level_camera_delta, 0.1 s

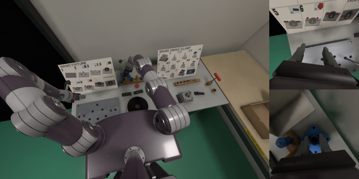R -98 841 614, -36 93 9, 23 0 97, 35. L -422 720 311, 6 92 38, 99 0 -15, 60. Base. Camera 885, 0 89 46, 100 0 0

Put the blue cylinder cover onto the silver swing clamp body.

R500464499500500500465 L500500499500500500500 B500500500
